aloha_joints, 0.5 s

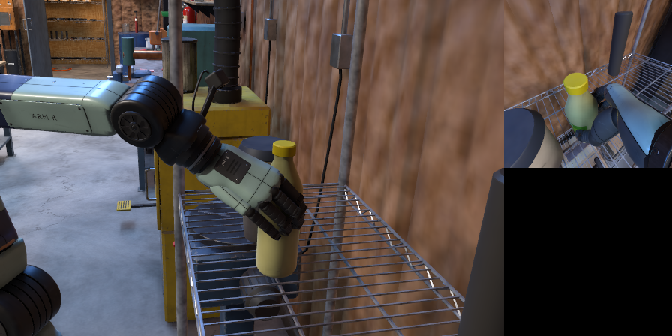R joints 26 -16 -2 104 18 43 29, 444 -134 106, 50 39 -78, 62 -79 0, 55, tips 15 12 124, 21 83 125, 4 81 125, -12 75 122, -28 77 109. Camera 265 -751 404, 21 92 -34, 98 -21 3
[0.447, -0.276, -0.041, 1.817, 0.315, 0.743, 0.513, 0.58, 0.015, 0.012, 0.124, 0.021, 0.083, 0.125, 0.004, 0.081, 0.125, -0.012, 0.075, 0.122, -0.028, 0.077, 0.109]

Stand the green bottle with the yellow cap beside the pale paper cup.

[0.446, -0.276, -0.041, 1.821, 0.317, 0.738, 0.512, 0.84, 0.015, -0.003, 0.124, 0.021, 0.096, 0.126, 0.003, 0.095, 0.125, -0.013, 0.092, 0.122, -0.028, 0.092, 0.108]
